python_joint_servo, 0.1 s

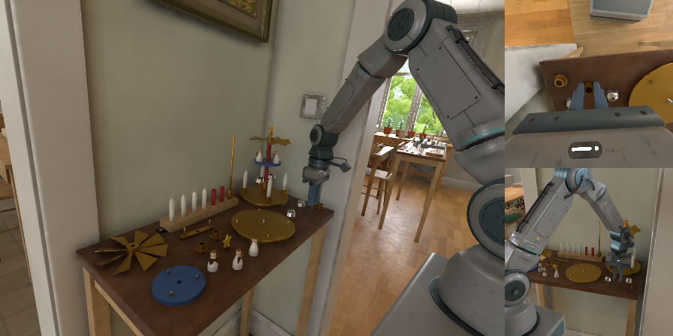R joints 24 37 1 106 0 37 -34, 520 -201 49, 0 0 -100, -17 98 0, 17. Torso joints 536. Base. Camera 103 500 369, 69 -67 -27, -67 -73 9
arm.servo_j([0.421, 0.645, 0.009, 1.844, -0.003, 0.650, -0.585])
arm.gripper.move(0.017)
torso.move(0.536)
base.move(0.000, 0.000, 0.000)

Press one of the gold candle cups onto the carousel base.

arm.servo_j([0.335, 0.572, 0.009, 1.914, -0.002, 0.655, -0.502])
arm.gripper.move(0.000)
